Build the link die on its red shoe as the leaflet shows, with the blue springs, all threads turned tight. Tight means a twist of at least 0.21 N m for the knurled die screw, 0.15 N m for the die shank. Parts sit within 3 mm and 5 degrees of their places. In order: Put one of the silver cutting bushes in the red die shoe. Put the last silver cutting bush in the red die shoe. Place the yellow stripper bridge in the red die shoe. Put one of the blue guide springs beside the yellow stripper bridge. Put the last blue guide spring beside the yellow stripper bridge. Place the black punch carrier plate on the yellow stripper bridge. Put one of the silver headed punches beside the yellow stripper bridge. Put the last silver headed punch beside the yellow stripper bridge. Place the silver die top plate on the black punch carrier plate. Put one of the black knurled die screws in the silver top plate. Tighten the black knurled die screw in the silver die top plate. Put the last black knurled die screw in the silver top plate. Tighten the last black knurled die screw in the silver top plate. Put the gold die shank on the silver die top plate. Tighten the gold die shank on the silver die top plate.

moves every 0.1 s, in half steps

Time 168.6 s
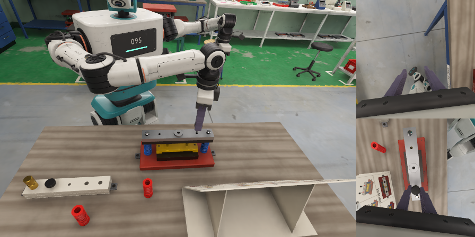C541 R527618376500600500515500599029e454561359 L561619486500600500511500401060e543577554

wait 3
R499504501
R499508501
R499512499
R500512500
R500510500
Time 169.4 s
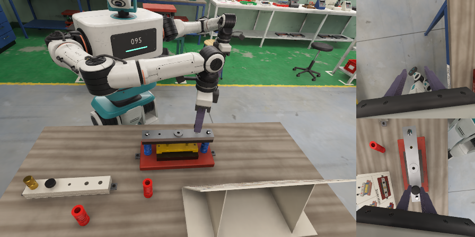C541 R527620376500600500515500599029e454562359 L561619486500600500511500401060e543577554

R500510500
R500512500
R500512500
R500510500
R500510500
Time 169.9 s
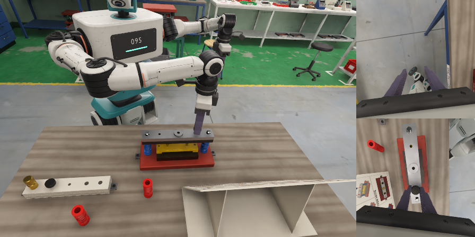C541 R527623376500600500515500599029e454563359 L561619486500600500511500401060e543577554

R500510500
R500506500
R500500500
hold
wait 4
R500500500500544500504
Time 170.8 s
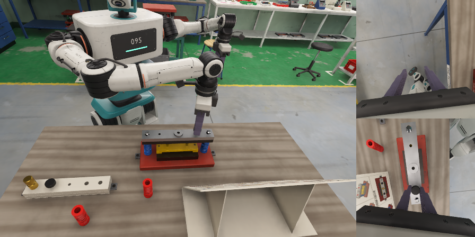C541 R527624376500600500515500599029e454564359 L561619486500600500511500401060e543577554

R500500500500588500500
R500502500500604500500
R499502499501606501500
R499502499501606501500
R500502500500606500500
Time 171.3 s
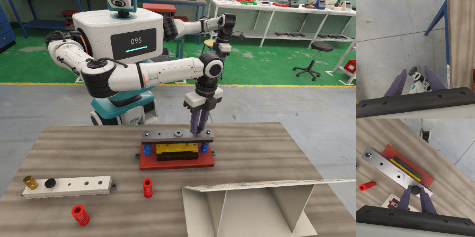C541 R527624376500600500588500548029e454564359 L561619486500600500511500401060e543577554

R500502500500606500500
R499502499500606500500
R499502499500606500500
R499502499500604500500
R499502499500604500500
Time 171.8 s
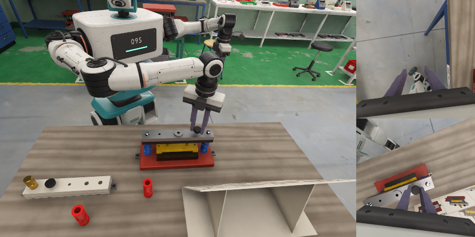C541 R527624376500600500588500452029e454563359 L561619486500600500511500401060e543577554

R499502499500606500500
R499502499500606500500
R499502499501606501500
R499502499501606501500
R499502499500606500500
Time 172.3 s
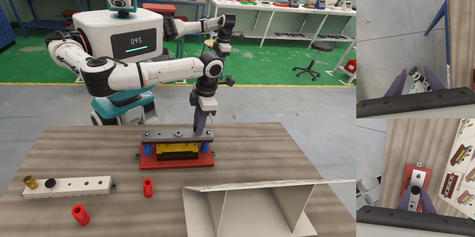C541 R527624376500600500508500400029e454563359 L561619486500600500511500401060e543577554

R499502499500606500500
R499502499501606501500
R499502499501606501500
R499502499500606500500
R499502499500606500500
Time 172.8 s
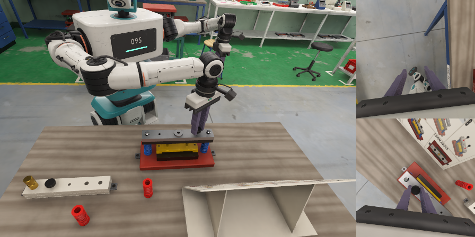C541 R527624376500600500420500440029e454562359 L561619486500600500511500401060e543577554

R499502499500606500500
R499502499500606500500
R499502499500606500500
R500502500500606500500
R500502500500606500500
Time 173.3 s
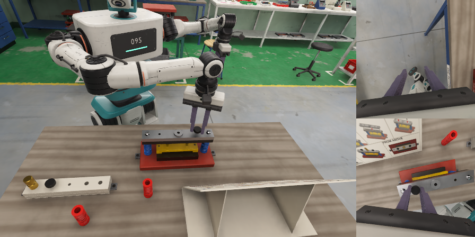C541 R527624376500600500406500535029e454562359 L561619486500600500511500401060e543577554

R500502500500606500500
R499502499500598500500
R499502499500560500500
R500502500500522500500
hold
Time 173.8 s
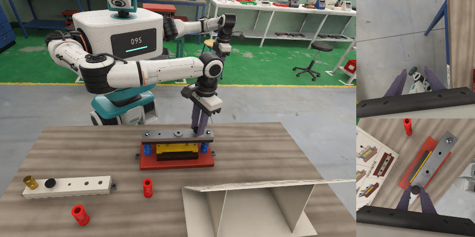C541 R527624376500600500448500586029e454561359 L561619486500600500511500401060e543577554

hold
R500502500500496500510
R500502500500488500508
R500502500500452500500
R500502500500414500500
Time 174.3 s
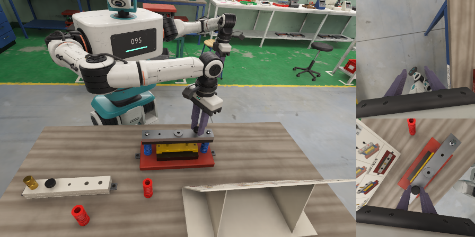C541 R527624376500600500436500577030e454561359 L561619486500600500511500401060e543577554

R500502500500396500500
R500500500500394500500
R500500500500394500500
R501500499500394500500
R501500499500394500500
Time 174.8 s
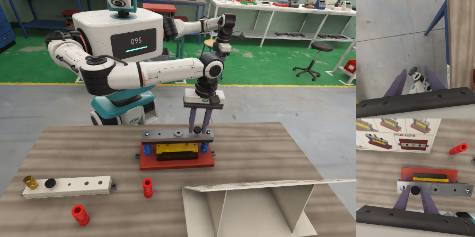C541 R527624376500600500401500489037e454562359 L561619486500600500511500401060e543577554

R501500501500396500500
R501500501501396499500
R500500500501396499500
R500500500500396500500
R500500500500394500500
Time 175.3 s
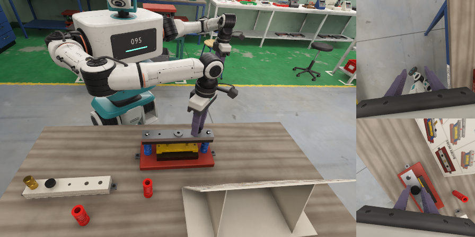C541 R527624376500600500455500411037e454563359 L561619486500600500511500401060e543577554

R500500500500394500500
R500500500500396500500
R500500500501396499500
R500500500501394499500
R499500499500394500500
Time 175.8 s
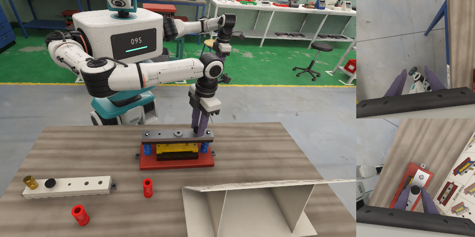C541 R527624376500600500550500414037e454563359 L561619486500600500511500401060e543577554

R500500500500396500500
R500500500500396500500
R500500500500396500500
R500500500500396500500
R500500500500394500500
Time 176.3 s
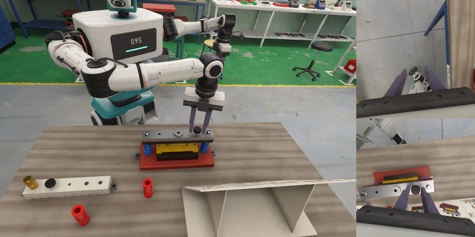C541 R527624376500600500600500494037e454564359 L561619486500600500511500401060e543577554

R500500500500394500500
R500500500500396500500
R500500500500396500500
R500500500500394500500
R500500500500394500500
